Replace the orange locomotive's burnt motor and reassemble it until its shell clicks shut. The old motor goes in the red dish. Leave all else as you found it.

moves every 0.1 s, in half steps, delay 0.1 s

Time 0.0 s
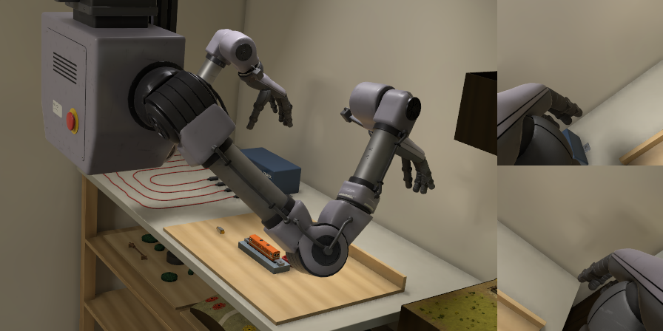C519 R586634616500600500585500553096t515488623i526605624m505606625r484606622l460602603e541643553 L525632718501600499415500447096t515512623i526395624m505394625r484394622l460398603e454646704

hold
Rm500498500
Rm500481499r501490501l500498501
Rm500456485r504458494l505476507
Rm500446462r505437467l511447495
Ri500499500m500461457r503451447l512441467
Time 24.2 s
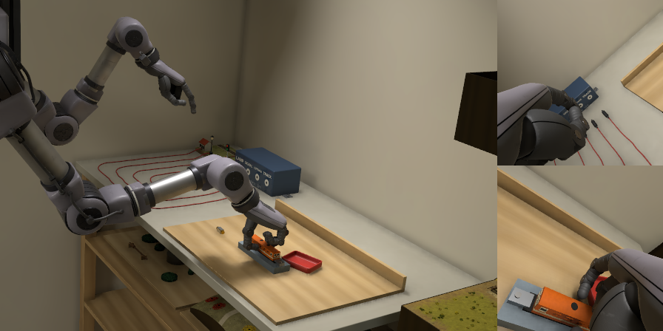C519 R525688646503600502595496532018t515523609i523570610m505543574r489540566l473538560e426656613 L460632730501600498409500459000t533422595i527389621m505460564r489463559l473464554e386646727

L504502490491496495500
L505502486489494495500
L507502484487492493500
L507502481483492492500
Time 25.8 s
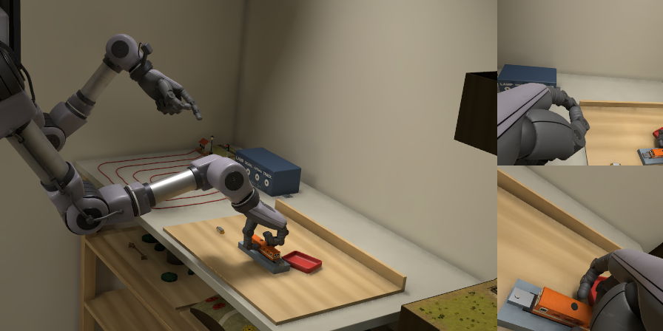C519 R525688646503600502595496532018t515523609i523570610m505543574r489540566l473538560e426656613 L466629706534569436425479437000t533422595i527389621m505460564r489463559l473464554e378653723

L496476460438484499500
L493472461432486502500
L490466463427486505500
L488464469421486508500
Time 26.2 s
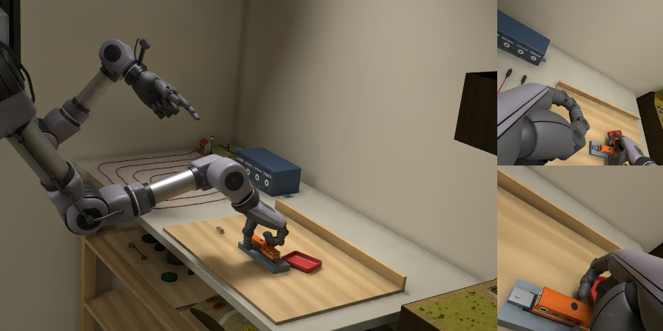C519 R525688646503600502595496532018t515523609i523570610m505543574r489540566l473538560e426656613 L466622696544533416432451445000t533422595i527389621m505460564r489463559l473464554e374656721

L485460475418488511500
L481458482413490517500
L478456488409494521500
L479456496406496524500
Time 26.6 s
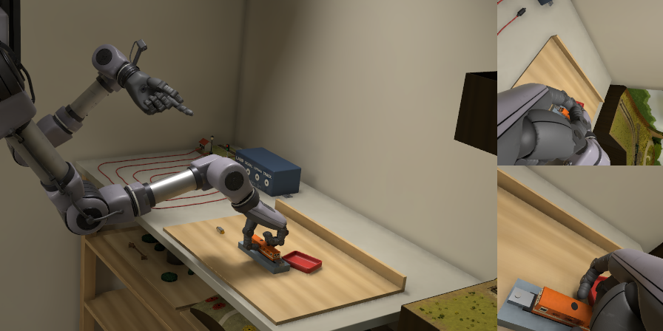C519 R525688646503600502595496532018t515523609i523570610m505543574r489540566l473538560e426656613 L463612690552483416442422479000t533422595i527389621m505460564r489463559l473464554e369660719

L478458506402498528500
L478460515398502533500
L478466523396506537500
L480472533395512538500
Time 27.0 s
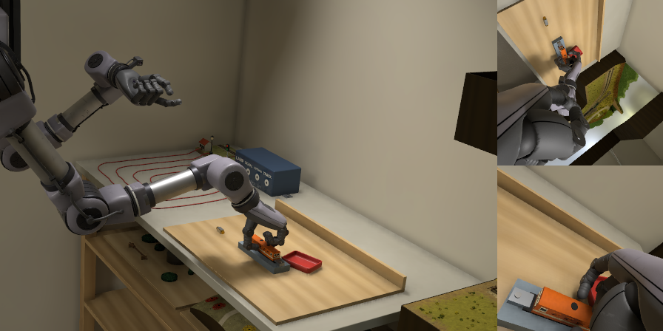C519 R525688646503600502595496532018t515523609i523570610m505543574r489540566l473538560e426656613 L458600692562442446459418541000t533422595i527389621m505460564r489463559l473464554e362663716

L480478539392516541500
L480484547387520544500
L482490554384524544500
L483498564377528543500
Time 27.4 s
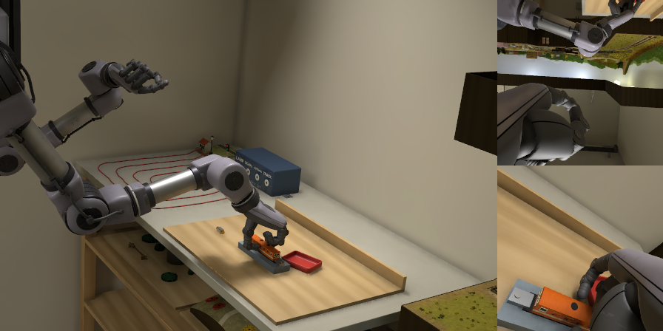C519 R525688646503600502595496532018t515523609i523570610m505543574r489540566l473538560e426656613 L454595702578438490487468594000t533422595i527389621m505460564r489463559l473464554e354665713

L485506577371532540500
L487516592372530533500
L494526602389518522500
L503540610407504514500
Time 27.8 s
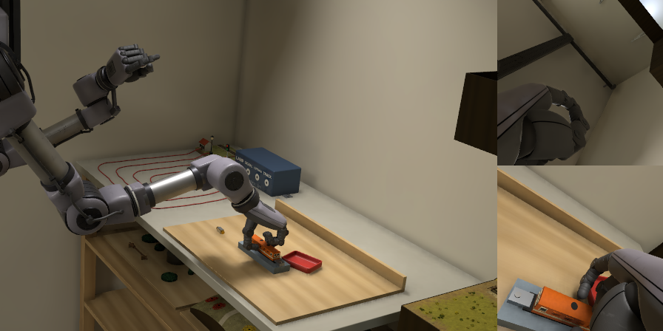C519 R525688646503600502595496532018t515523609i523570610m505543574r489540566l473538560e426656613 L451597720594469515506557582000t533422595i527389621m505460564r489463559l473464554e346667710

L510554614425490512500
L517568613447476513500
L521582606465468517500
L524596594479464525500
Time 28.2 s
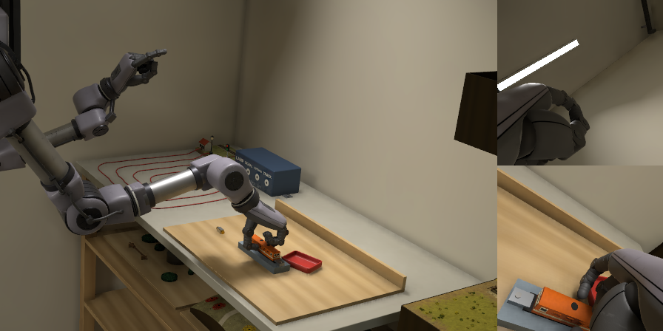C519 R525688646503600502595496532018t515523609i523570610m505543574r489540566l473538560e426656613 L453609745595492530496593537000t533422595i527389621m505460564r489463559l473464554e341667708

L525602579491466533500
L527606561498472537500
L527608542504480540500e506502497
L528610523507486539500e506502497
